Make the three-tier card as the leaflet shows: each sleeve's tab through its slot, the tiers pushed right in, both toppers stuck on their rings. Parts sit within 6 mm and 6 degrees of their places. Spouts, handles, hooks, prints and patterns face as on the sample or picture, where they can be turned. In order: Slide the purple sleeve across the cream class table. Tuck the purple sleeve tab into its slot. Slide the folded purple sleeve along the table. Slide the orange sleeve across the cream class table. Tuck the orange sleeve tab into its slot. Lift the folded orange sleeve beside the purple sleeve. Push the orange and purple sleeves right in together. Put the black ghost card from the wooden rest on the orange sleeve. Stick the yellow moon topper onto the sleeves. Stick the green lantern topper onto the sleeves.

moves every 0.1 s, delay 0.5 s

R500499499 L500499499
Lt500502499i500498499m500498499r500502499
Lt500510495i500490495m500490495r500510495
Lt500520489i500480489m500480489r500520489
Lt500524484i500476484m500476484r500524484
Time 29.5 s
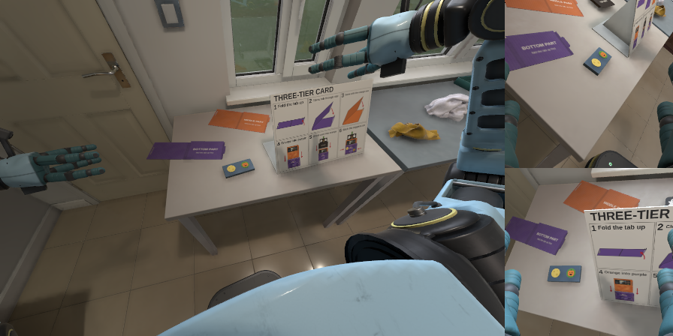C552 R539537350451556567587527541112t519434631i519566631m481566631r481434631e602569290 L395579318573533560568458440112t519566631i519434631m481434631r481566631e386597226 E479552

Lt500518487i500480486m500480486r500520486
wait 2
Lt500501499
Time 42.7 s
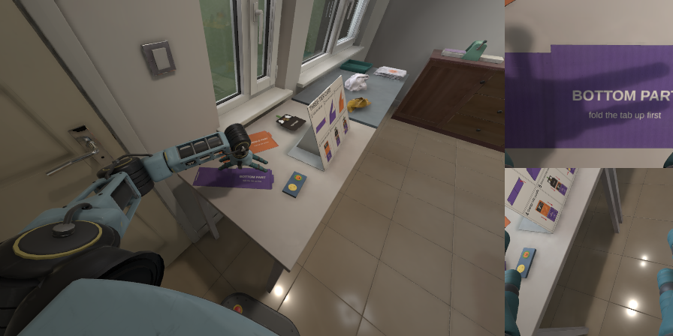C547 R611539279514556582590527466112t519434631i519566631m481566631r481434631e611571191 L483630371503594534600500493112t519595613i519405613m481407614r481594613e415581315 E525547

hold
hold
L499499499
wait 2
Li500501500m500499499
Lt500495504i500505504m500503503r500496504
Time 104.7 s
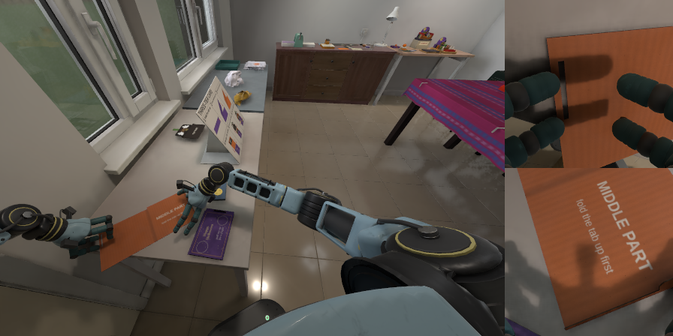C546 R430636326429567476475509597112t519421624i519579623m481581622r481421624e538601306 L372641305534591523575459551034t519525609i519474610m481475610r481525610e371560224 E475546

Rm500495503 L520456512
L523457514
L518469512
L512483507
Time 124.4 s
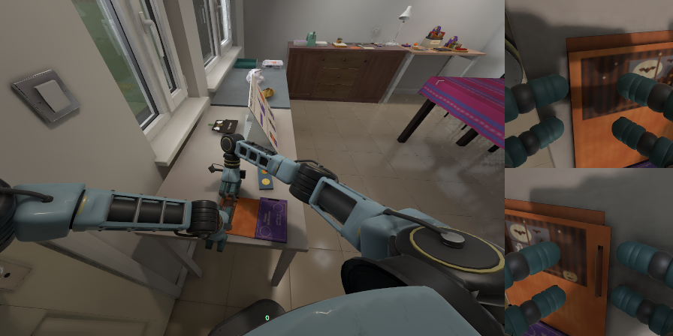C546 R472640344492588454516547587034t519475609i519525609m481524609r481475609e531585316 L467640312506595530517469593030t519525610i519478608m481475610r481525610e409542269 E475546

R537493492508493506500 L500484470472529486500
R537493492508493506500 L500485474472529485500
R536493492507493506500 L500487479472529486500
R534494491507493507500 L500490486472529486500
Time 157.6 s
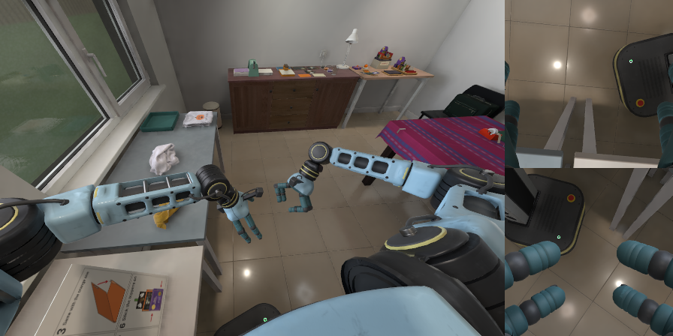C546 R522630326453578460435500576034t519475609i519525609m481525610r481475610e599568295 L491628316539592507517500401112t519566631i519434631m481434631r481566631e408558271 E475546

hold
hold
hold
hold
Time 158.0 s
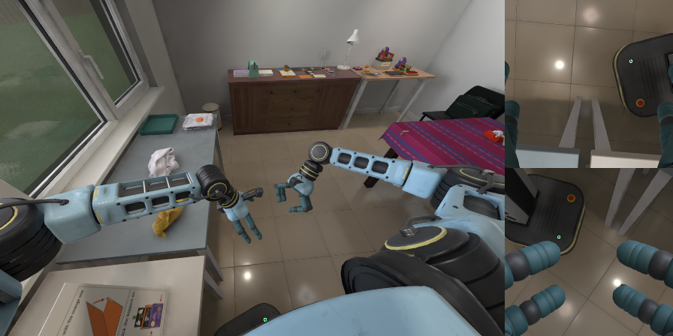C546 R522630326453578460435500576034t519475609i519525609m481525610r481475610e599568294 L491628316539592507517500401112t519566631i519434631m481434631r481566631e408558270 E475546

hold
E504501
E521502
E550505
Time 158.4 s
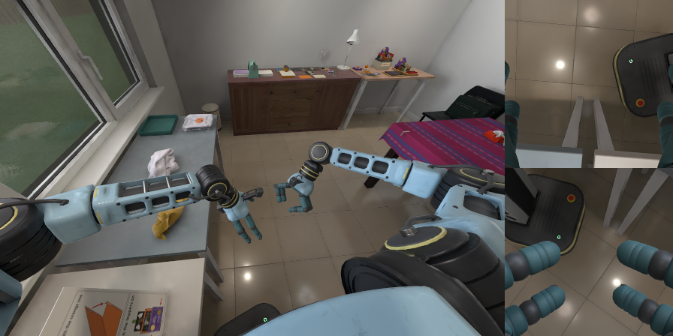C546 R521630326453578460435500576034t519475609i519525609m481525610r481475610e599568295 L490628316539592507517500401112t519566631i519434631m481434631r481566631e408558270 E475546

E583507
E614510
E636512
E648513
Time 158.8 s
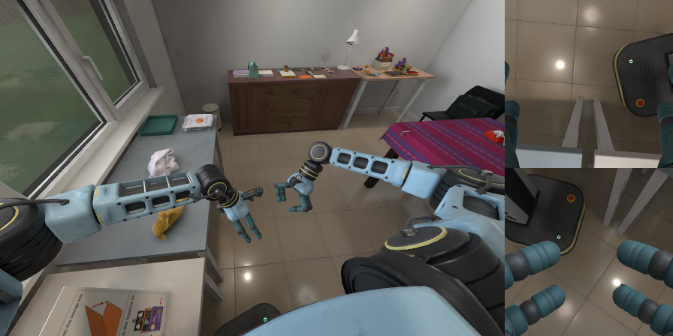C546 R522630326452578460436500576034t519475609i519525609m481525610r481475610e600568293 L491628316539592506516500401112t519566631i519434631m481434631r481566631e408558271 E476546

E649513
E638512
E617510
E587507
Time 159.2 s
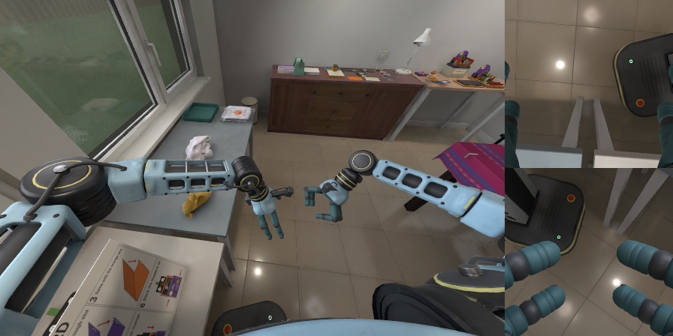C548 R555629310441578480467500594034t519475609i519525609m481525610r481475610e616568252 L522627311539592492480500402112t519566631i519434631m481434631r481566631e429558298 E496548

E552504
hold
hold
hold
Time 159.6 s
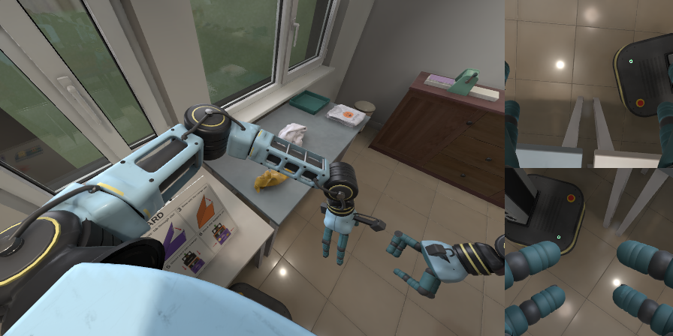C551 R590628258440578518528500596034t519475609i519525609m481525610r481475610e606566176 L565626279527592471427500432112t519566631i519434631m481434631r481566631e481556323 E532551

hold
hold
hold
L490503522501492501500t500494500i500506500m500506500r500494500
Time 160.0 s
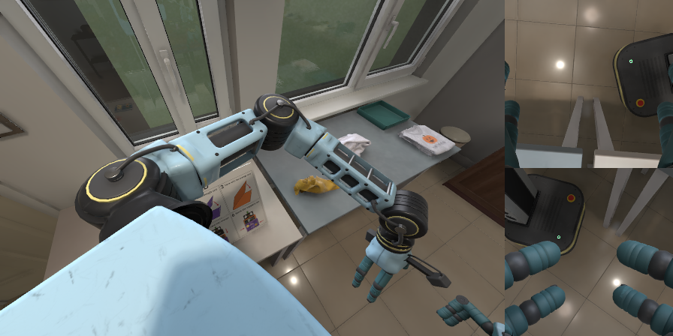C552 R594628235446578531550500587034t519475609i519525609m481525610r481475610e590566151 L574626261519592466413500451112t519566631i519434631m481434631r481566631e503556323 E546552

L483507544501484502500t500488500i500512500m500512500r500487500
L476509561502478502500t500488500i500511500m500511500r500488500
L474510567502476503500t500489500i500510500m500511500r500489500
L474510568502476503500t500489500i500510500m500511500r500489500
L474511567502476503500t500489495i500510499m500511499r500488496
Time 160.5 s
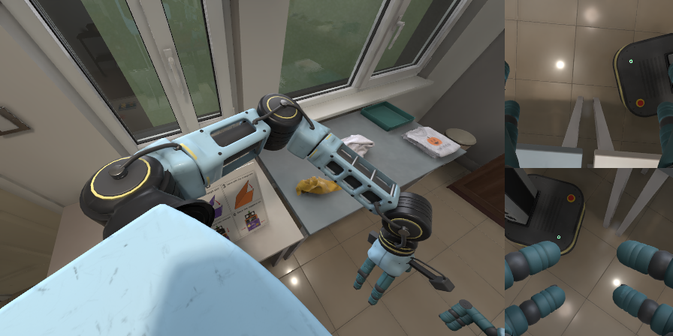C552 R594628234446578532551500586034t519475609i519525609m481525610r481475610e589566151 L574626262519592466413500450112t519565631i519435631m481435631r481565631e503556324 E546552

L475511567502476503500t500489488i500510494m500510493r500489490
L475511567502476503500t500484482i500511488m500512487r500484484e464496516
L474511568502475504500t500486485i500516482m500516482r500485484
L474511567502475504500t500489490i500514485m500513486r500488488
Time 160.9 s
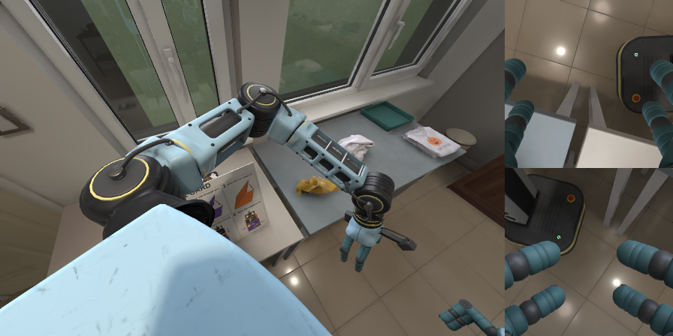C552 R594628234446578532551500586034t519475609i519525609m481525610r481475610e590566150 L567630283525593474429499429084t519549631i519449632m481449632r481550631e490554334 E546552

L474511567502475504500t500491494i500511488m500510489r500491491
L475511567503476503500t500497497i500509493m500508493r500492495
L475511568503476503500t500497498i500507496m500507496r500498497
L474511567503476503500t500498500i500503498m500503498r500498499
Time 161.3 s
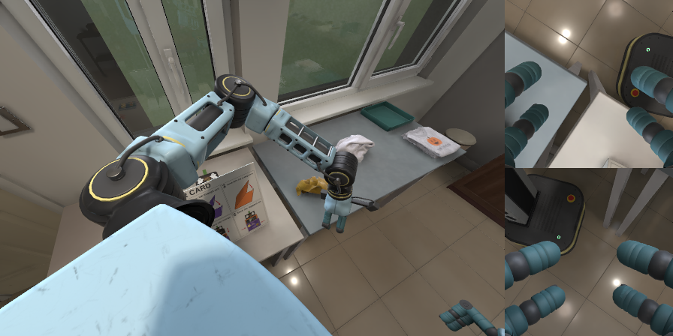C552 R594628234446578532551500586034t519475609i519525609m481525610r481475610e590566150 L559634305528594483451498413051t519530615i519463621m481465621r481532618e477553341 E546552

L474511568503475503500t500499500
L475511567503475503500t500498499i500504498m500503498r500495498e487501502
L475510567502475503500t500499500i500501500m500501500r500499500e491501501
L475510567502475503500t500498499i500503499m500503499r500497499
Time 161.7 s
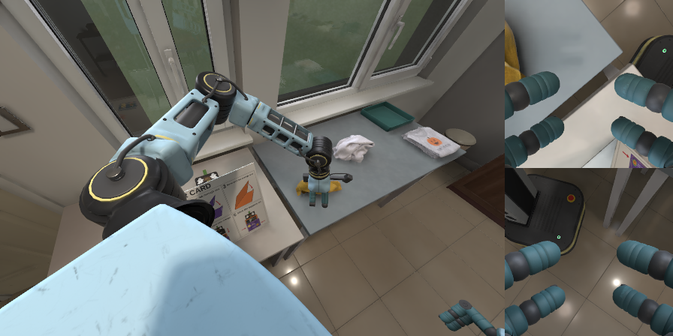C552 R594628234446578532551500586034t519475609i519525609m481525610r481475610e590566150 L551638328528596493478499403031t519523609i519476610m481476610r481523609e467554343 E546552

L474510565502475503500t500500501i500500501m500500501r500500501
L471512561503476503500
L467512555503476503500
L463513549503475503500
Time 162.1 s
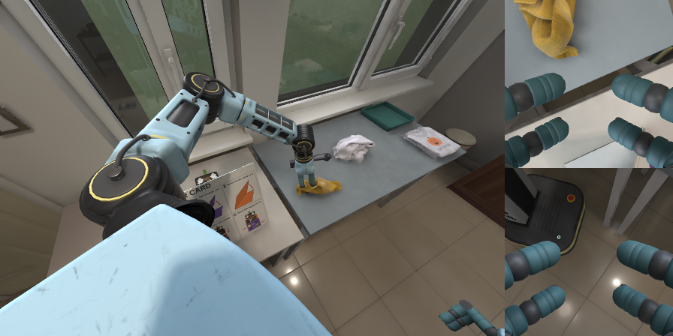C552 R594627234446578532551500586034t519475609i519525609m481525610r481475610e590566150 L543641351525597502506501400026t519521608i519479608m481479608r481521608e461554344 E546552

L458513542502474503500
L454514536501474502500
L448515528500473501500
L444516522499472500500
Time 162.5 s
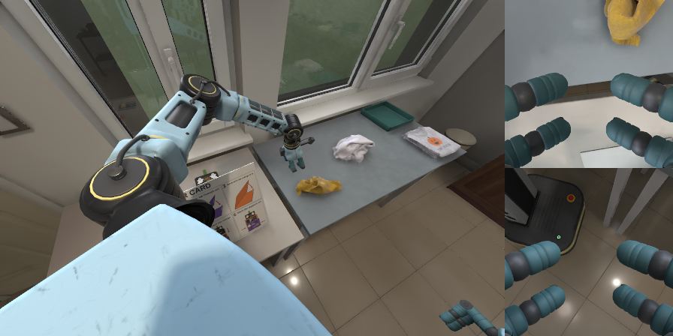C552 R594628234446578532551500586034t519475609i519525609m481525610r481475610e590566150 L534645372520598510534503406026t519521609i519479609m481479609r481521609e459556344 E546552

L439517515498471499500e472500498
L435518509498471499500e467501496
L432518504498471499500e466499495
L430519501498471500500e465502493
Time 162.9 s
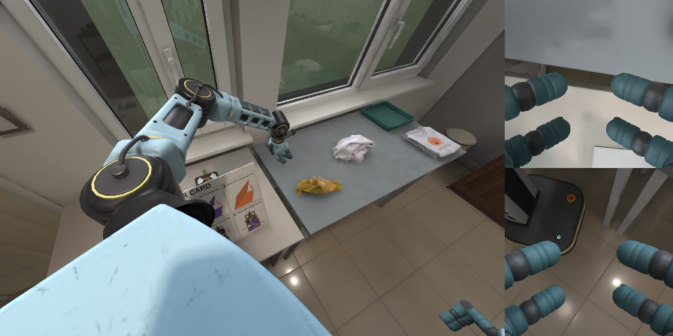C552 R594628234446578532551500586034t519475609i519525609m481525610r481475610e590566150 L520650385513598516560505420026t519521609i519479609m481479609r481521609e453558344 E546552

L430519500498471500500e466502491
L430519500497471500500e467503489
L429518500498472499500e469502489
L429519500498472499500
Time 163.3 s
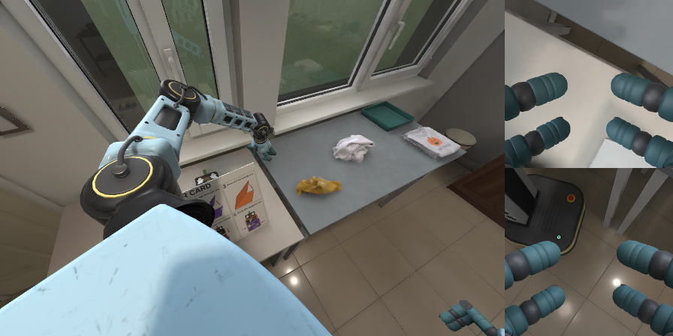C552 R594628234446578532551500586034t519475609i519525609m481525610r481475610e590566150 L499656389508598518583503444026t519521609i519479609m481479609r481521609e443558343 E546552

L429519499498471499500
L429519499497471500500
L429518500497471500500
L429518500498471500500
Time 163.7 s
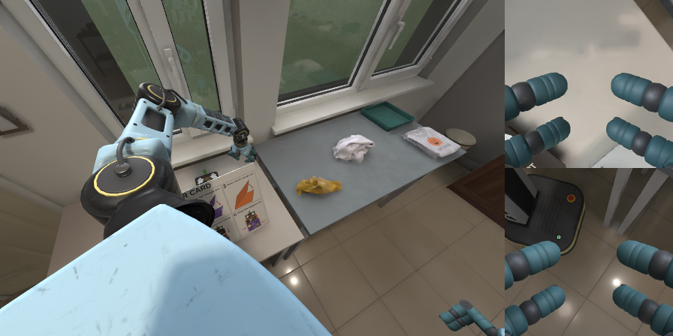C552 R595628234446578532551500586034t519475609i519525609m481525610r481475610e590566150 L476662390503599517597501474026t519521609i519479609m481479609r481521609e431559340 E546552

L429518500498471500500
L433517500498473499500
L452512500499481500500
L474506500
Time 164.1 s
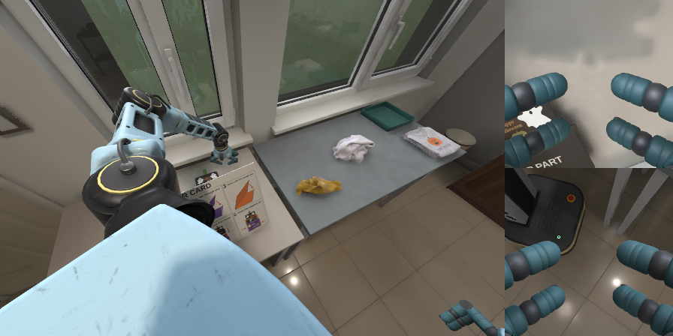C552 R595628234447578532551500586034t519475609i519525609m481525610r481475610e590566150 L452669390499599514600500507026t519521609i519479609m481479609r481521609e424560336 E546552

hold
hold
hold
hold
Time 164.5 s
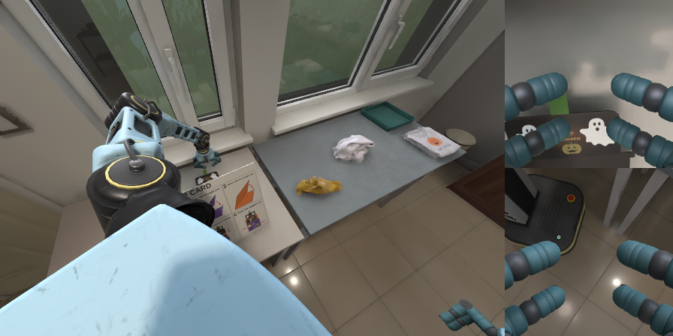C552 R595628234447578532551500586034t519475609i519525609m481525610r481475610e590566150 L431675390496599511593499537026t519521609i519479609m481479609r481521609e422563335 E546552

hold
hold
hold
L501499498
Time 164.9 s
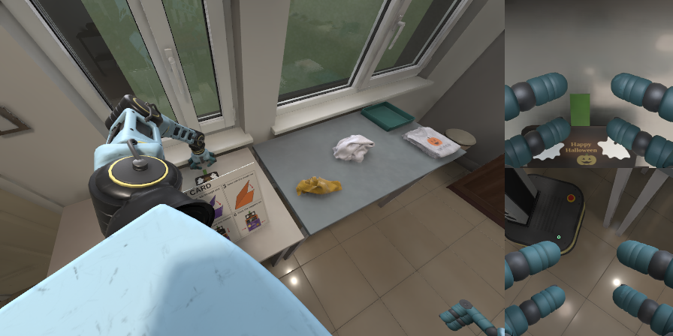C552 R595628234447578532551500586034t519475609i519525609m481525610r481475610e590566150 L428675390495599511592500540026t519521609i519479609m481479609r481521609e422563335 E546552

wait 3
L497498495
L494498492
L495506492
L497516495
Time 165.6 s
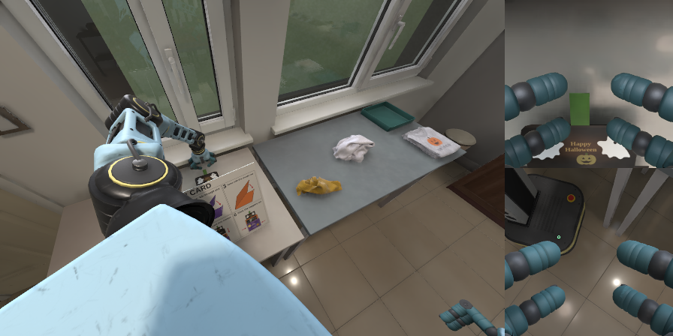C552 R595628234447578532551500586034t519475609i519525609m481525610r481475610e590566150 L429675390495599511592500540026t519521609i519479609m481479609r481521609e422563335 E546552

L499520497
L500518499
L500512499
L500507499
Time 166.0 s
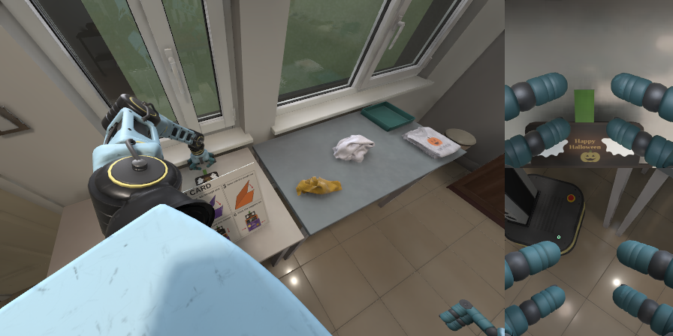C552 R595628234447578532551500586034t519475609i519525609m481525610r481475610e590566150 L427675388495599511592500540026t519521609i519479609m481479609r481521609e420562334 E546552

L499503499
hold
hold
hold
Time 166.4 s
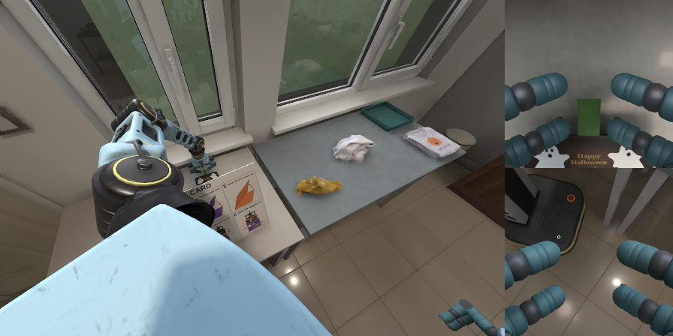C552 R595628234447578532551500586034t519475609i519525609m481525610r481475610e590566150 L427682388495599511592500540026t519521609i519479609m481479609r481521609e424567335 E546552

Lt500495500i500505500m500505500r500495500
hold
Lt500495500i500505500m500505500r500495500
Lt500495500i500505500m500505500r500495500
Lt500495500i500505500m500505500r500495500
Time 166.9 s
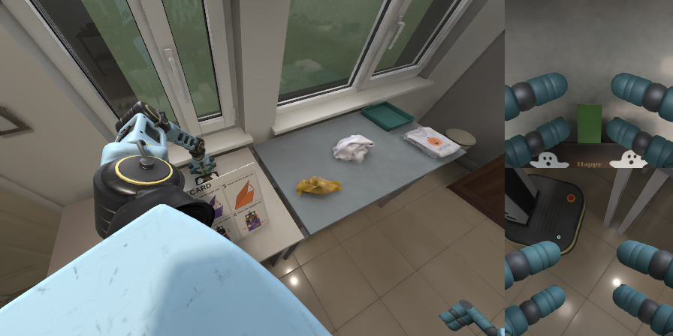C552 R595628234447578532551500586034t519475609i519525609m481525610r481475610e590566150 L427683388495599511592500540026t519521609i519479609m481479609r481521609e425567335 E546552

Lt500495500i500505500m500505500r500495500
Lt500495500i500505500m500505500r500495500
Lt500495500i500505500m500505500r500495500
Lt500495500i500505500m500500499r500500499
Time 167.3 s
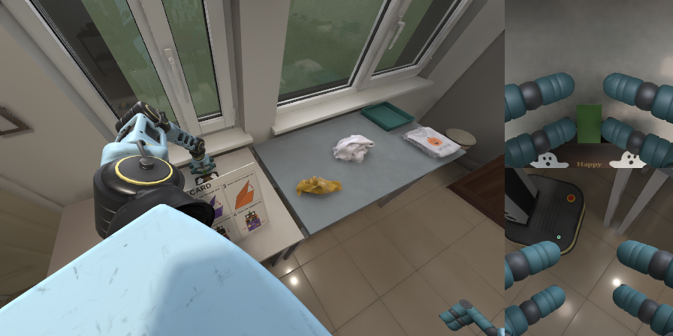C552 R595628234447578532551500586034t519475609i519525609m481525610r481475610e590566150 L427683388495599511592500540014t519515609i519485609m481485609r481515609e425567335 E546552

Lt500496500i500505500
Lt500499498i500502498m500505496r500495496
L500497499t500499497i500503496m500507496r500493496
L500494499t500500498i500501498m500505498r500495498
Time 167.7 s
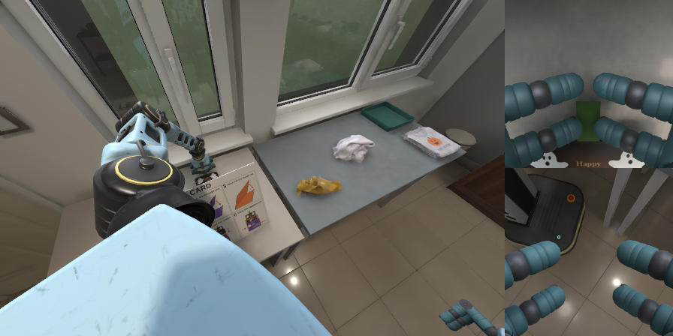C552 R595628234447578532551500586034t519475609i519525609m481525610r481475610e590566150 L427683388495599511592500540002t519509609i519490609m481488610r481512611e425567335 E546552

L500487499
L499482500
L499484499
hold
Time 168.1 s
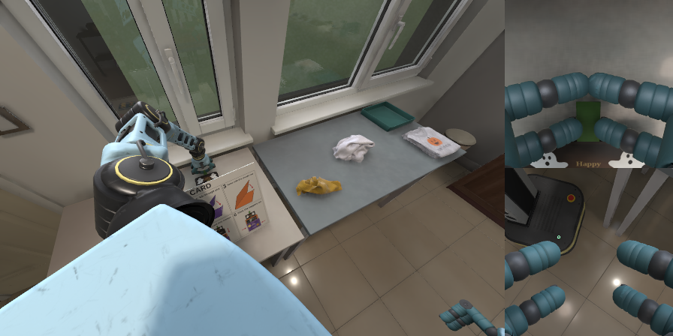C552 R595628234447578532551500586034t519475609i519525609m481525610r481475610e590566150 L427682388495599511592500540000t519506608i519493608m481488610r481512610e425567335 E546552

hold
hold
hold
B497501504
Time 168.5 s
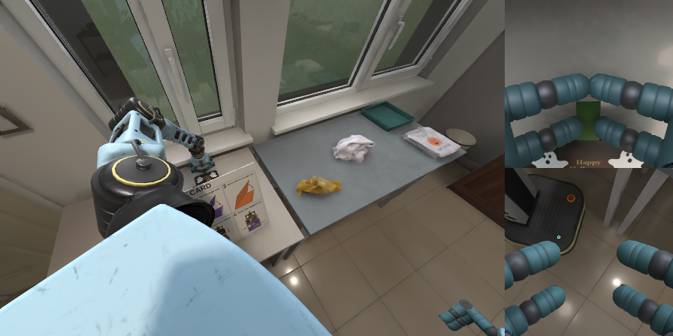C552 R595628234447578532551500586034t519475609i519525609m481525610r481475610e590566150 L427678388495599511592500540000t519507608i519493608m481488610r481512610e422564334 E546552

B490502516
B479503533
B469505549
Lt500499500 B462506560
B459506565
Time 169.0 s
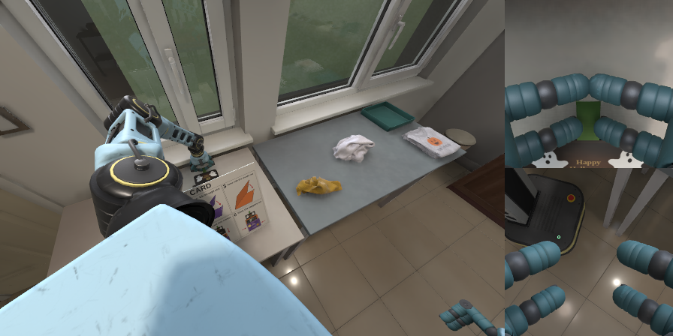C552 R595628234446578532551500586034t519475609i519525609m481525610r481475610e590566150 L427677388495599511592500540000t519507608i519493608m481488610r481512610e420563334 E546552

B459506565
B462505560
L503498500500500500500 B469504551
L503498499 B478503537
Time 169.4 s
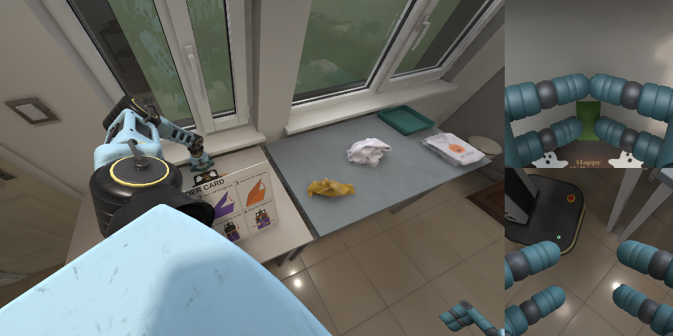C552 R594628234446578532551500586034t519475609i519525609m481525610r481475610e588565151 L426677387495599511592501540000t519507608i519493608m481488610r481512610e414563330 E546552

B489502519
B496504510
B496511517
B492520534
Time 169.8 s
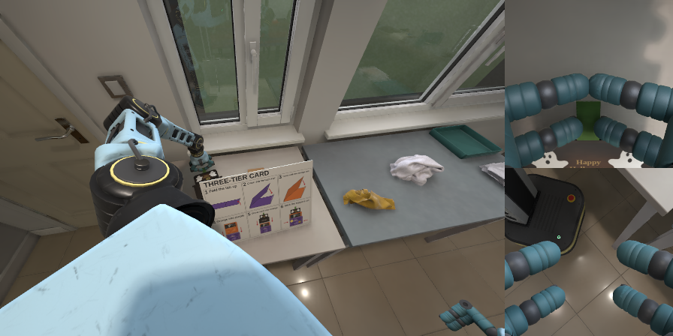C552 R595627234447579531551500586034t519475609i519525609m481525610r481475610e592567151 L428677388495599511592500540000t519507608i519493608m481488610r481512610e419563332 E546552

B488528550
B485535561
B483538566
B482538566
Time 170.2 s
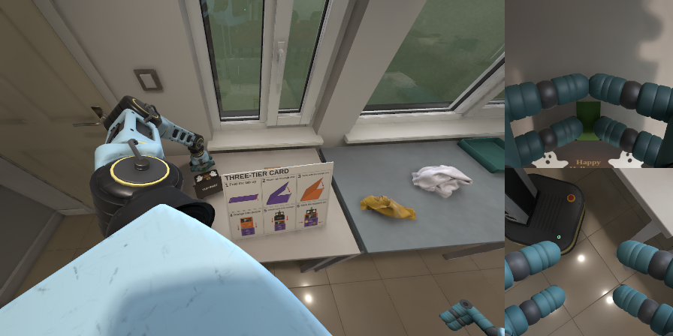C552 R595628235447578532551500586034t519475609i519525609m481525610r481475610e590567153 L427677388496599511592500540000t519507608i519493608m481488610r481512610e419563335 E546552

B484534561
B487528551
B491520536
B496511519
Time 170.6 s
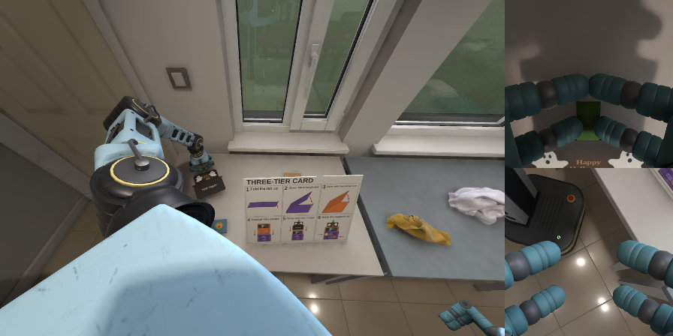C552 R594628234446578532550500586034t519475609i519525609m481525610r481475610e589566154 L427677388495599511592500540000t519507608i519493608m481488610r481512610e415563333 E546552

hold
hold
hold
hold
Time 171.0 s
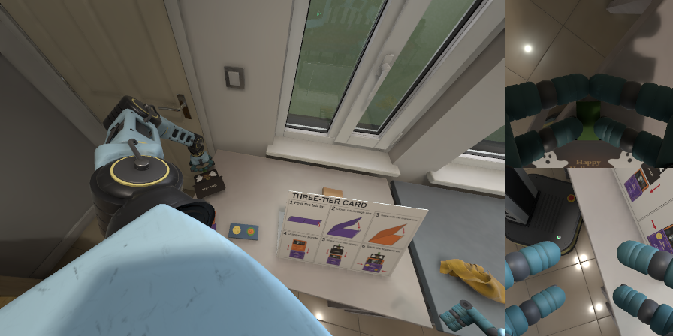C552 R595627234447579531551500586034t519475609i519525609m481525610r481475610e591566151 L428678387496599511592500540000t519507608i519493608m481488610r481512610e420563333 E546552

hold
hold
hold
hold
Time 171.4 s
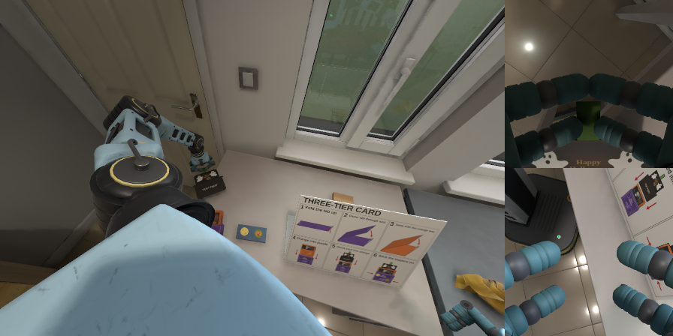C552 R595628234446578532551500586034t519475609i519525609m481525610r481475610e590566150 L428677388495599511592500540000t519507608i519493608m481488610r481512610e421563334 E546552

hold
L500499499
hold
hold
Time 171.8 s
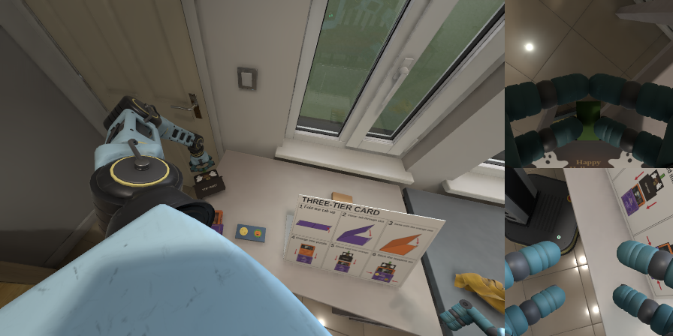C552 R595628234447578532551500586034t519475609i519525609m481525610r481475610e591566150 L427677388496599511592500540000t519507608i519493608m481488610r481512610e421563334 E546552

hold
L507499492500508500500
L514499484500515500500
L519500478500521500500
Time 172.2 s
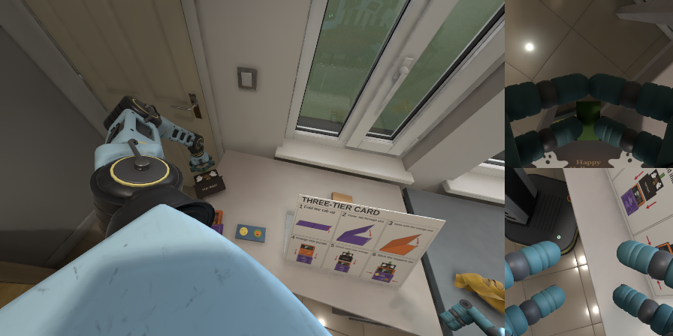C552 R595628234446578532551500586034t519475609i519525609m481525610r481475610e590566150 L427677388495599511592500540000t519507608i519493608m481488610r481512610e421563334 E546552

L521500476500523500500
L522500476500524499500
L521500477500523499500
L515499484500516499500
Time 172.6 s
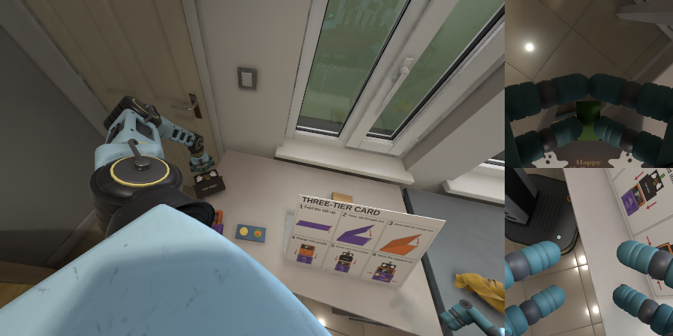C552 R595628234447578532551500586034t519475609i519525609m481525610r481475610e590566150 L428677387496599511593500536000t519507608i519493608m481488610r481512610e420562334 E546552

hold
L503499496500503500500
hold
hold
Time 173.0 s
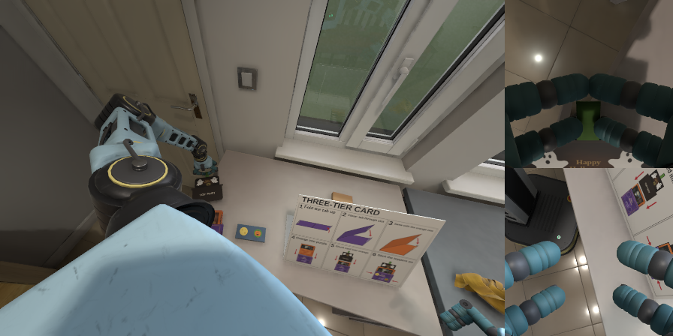C552 R595628234447578532551500586034t519475609i519525609m481525610r481475610e590566150 L435678380499599512599500511000t519507608i519493608m481488610r481512610e417560332 E546552

hold
hold
L500504497501500500500
L500509495502500500500
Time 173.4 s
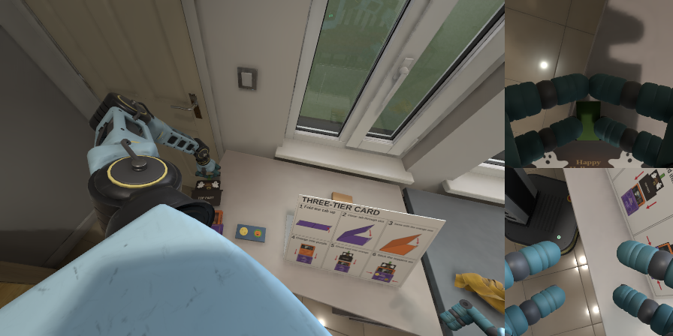C552 R595628234447578532551500586034t519475609i519525609m481525610r481475610e590566150 L438677377500599512600500500000t519507608i519493608m481488610r481512610e416560332 E546552

L501513494
L502515494
L502516496501500500500
L501515497502500500500
L501511498503500500500
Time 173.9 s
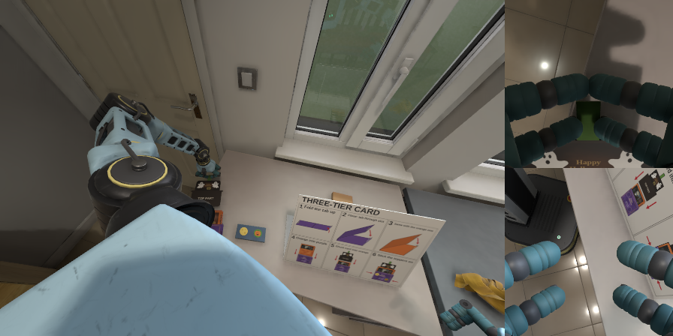C552 R595628234447578532551500586034t519475609i519525609m481525610r481475610e590566150 L438679376500599513600500500000t519507608i519493608m481488610r481512610e417560332 E546552

L500507498503500500500
L500504497
L500502496
L500501493
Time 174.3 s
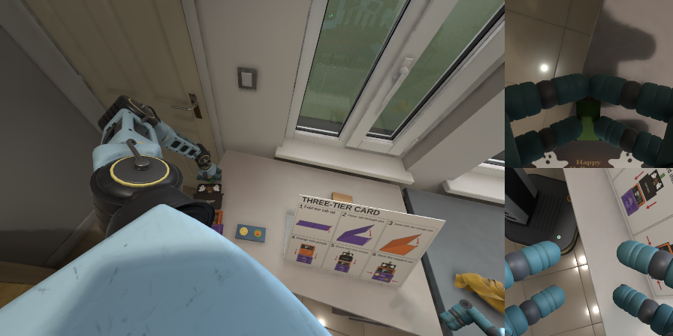C552 R595628234447578532551500586034t519475609i519525609m481525610r481475610e590566150 L439684375500599514600500499000t519507608i519493608m481488610r481512610e420563334 E546552

L500500491499500500500
L499500492
hold
hold
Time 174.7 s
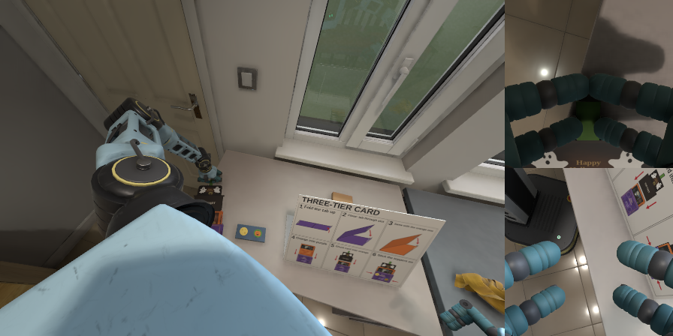C552 R595628234447578532551500586034t519475609i519525609m481525610r481475610e590566150 L439686374500599517600500500000t519507608i519493608m481488610r481512610e421564334 E546552

hold
hold
L500499489498500500500
L500499479497500500500
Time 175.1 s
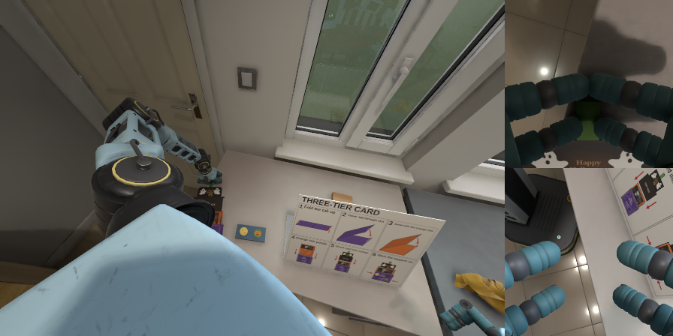C552 R595628234447578532551500586034t519475609i519525609m481525610r481475610e590566150 L439686372500599516600500500000t519507608i519493608m481488610r481512610e420564334 E546552

L500500470497500500500
L500500467
L500500469
L500500473499500499500
L500500478
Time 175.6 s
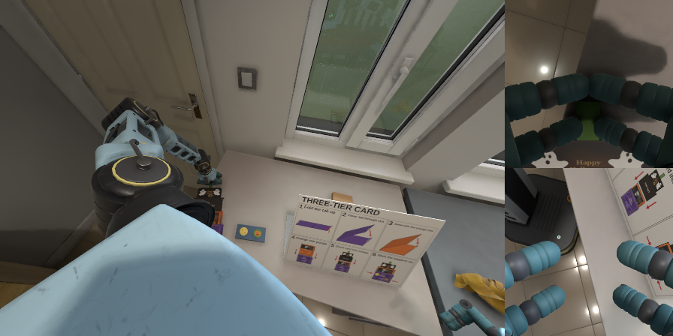C552 R595628234446578532551500586034t519475609i519525609m481525610r481475610e590566150 L439686369500599514600500500000t519507608i519493608m481488610r481512610e419563333 E546552

L500500483
L500500489
hold
hold
